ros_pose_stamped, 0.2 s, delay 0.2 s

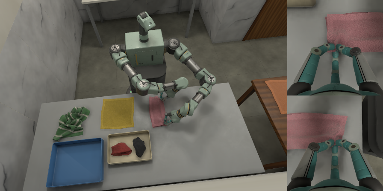R 348 100 841, -1 -57 -82, -86 41 -28, 4, tips 0 -11 147, 8 5 147, -9 3 147. L 543 103 827, -1 -55 -83, -87 -41 28, 4, tips 0 10 147, 9 -4 147, -9 -4 147. Base. Camera 955 -42 2029, -48 0 -88, 9 99 -5
right_pose: {position: {x: 0.3482, y: 0.0997, z: 0.8412}, orientation: {x: 0.475, y: -0.827, z: 0.260, w: 0.153}}
right_gripper: {position: 0.0041}
right_thumb: {thumb_x: 0.0000, thumb_y: -0.0112, thumb_z: 0.1467}
right_index: {index_x: 0.0081, index_y: 0.0052, index_z: 0.1473}
right_middle: {middle_x: -0.0086, middle_y: 0.0035, middle_z: 0.1468}
left_pose: {position: {x: 0.5432, y: 0.1028, z: 0.8271}, orientation: {x: 0.827, y: -0.483, z: 0.143, w: 0.252}}
left_gripper: {position: 0.0043}
left_thumb: {thumb_x: 0.0000, thumb_y: 0.0103, thumb_z: 0.1472}
left_index: {index_x: 0.0094, index_y: -0.0039, index_z: 0.1471}
left_middle: {middle_x: -0.0090, middle_y: -0.0042, middle_z: 0.1468}
base: {forward: 0.0000, left: 0.0000, turn_left: 0.000}

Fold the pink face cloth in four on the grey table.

right_pose: {position: {x: 0.3486, y: 0.1092, z: 0.8256}, orientation: {x: 0.477, y: -0.833, z: 0.244, w: 0.138}}
right_gripper: {position: 0.0322}
right_thumb: {thumb_x: 0.0000, thumb_y: 0.0158, thumb_z: 0.1293}
right_index: {index_x: -0.0250, index_y: -0.0144, index_z: 0.1176}
right_middle: {middle_x: 0.0243, middle_y: -0.0135, middle_z: 0.1190}
left_pose: {position: {x: 0.5435, y: 0.1069, z: 0.8245}, orientation: {x: 0.829, y: -0.483, z: 0.138, w: 0.247}}
left_gripper: {position: 0.0338}
left_thumb: {thumb_x: 0.0000, thumb_y: -0.0178, thumb_z: 0.1286}
left_index: {index_x: -0.0244, index_y: 0.0136, index_z: 0.1187}
left_middle: {middle_x: 0.0251, middle_y: 0.0148, middle_z: 0.1179}
